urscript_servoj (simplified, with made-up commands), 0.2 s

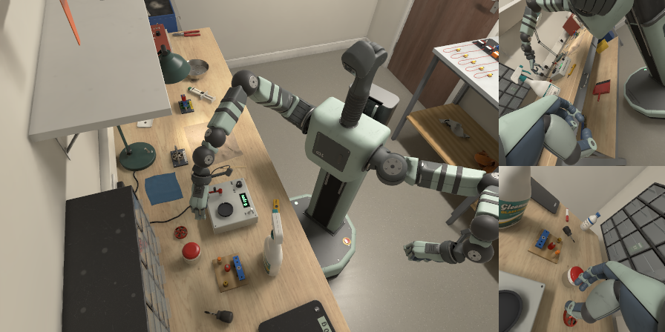R joints 139 22 26 83 15 -29 -45, 616 -171 140, -1 -1 -100, 85 53 -1, 27, tips 13 19 104, 20 59 105, 5 59 105, -8 34 56. L joints 57 116 139 111 84 -54 -149, 250 433 113, -1 -1 -100, -34 94 0, 6, tips 14 -26 90, 15 -53 92, 5 -36 63, -9 -34 56. Torso joints 668. Base. Camera 936 319 1115, -46 -41 -79, -69 73 2
right: servoj([2.4335, 0.3806, 0.4505, 1.4485, 0.2644, -0.5026, -0.7897])
right: rq_move(170)
right: set_thumb([0.013, 0.019, 0.104])
right: set_index([0.020, 0.059, 0.105])
right: set_middle([0.005, 0.059, 0.105])
right: set_ring([-0.008, 0.034, 0.056])
left: servoj([0.9946, 2.0280, 2.4282, 1.9396, 1.4633, -0.9418, -2.6089])
left: rq_move(235)
left: set_thumb([0.014, -0.026, 0.090])
left: set_index([0.015, -0.053, 0.092])
left: set_middle([0.005, -0.036, 0.063])
left: set_ring([-0.009, -0.034, 0.056])
set_torso([0.668])
set_base([0.000, 0.000, 0.0000])

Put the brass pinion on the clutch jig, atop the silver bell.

right: servoj([2.4399, 0.3909, 0.4470, 1.4578, 0.2622, -0.4997, -0.7938])
left: servoj([1.0065, 2.0335, 2.4291, 1.9549, 1.4615, -0.9426, -2.5958])
left: rq_move(237)
left: set_index([0.014, -0.053, 0.092])
left: set_middle([0.005, -0.036, 0.062])
set_base([0.019, 0.027, 0.0385])
